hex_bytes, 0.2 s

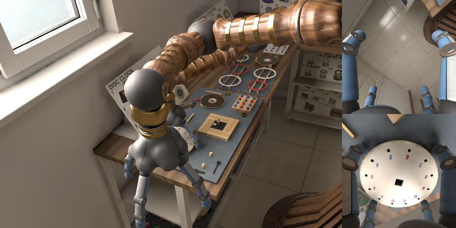R -88 832 947, 0 100 0, -37 0 -93, 195, tips 0 -110 179, 109 0 179, 0 109 179, -109 0 179. L -81 577 488, 0 100 0, 48 0 88, 195, tips 0 110 179, 110 0 179, 0 -110 179, -110 0 179. Camera 867, -7 59 80, 99 11 0

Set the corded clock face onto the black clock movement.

8008008008008008000D080084B8077CD8008008007CD800833800800800800800800800800000800800800800800800800800800800800800
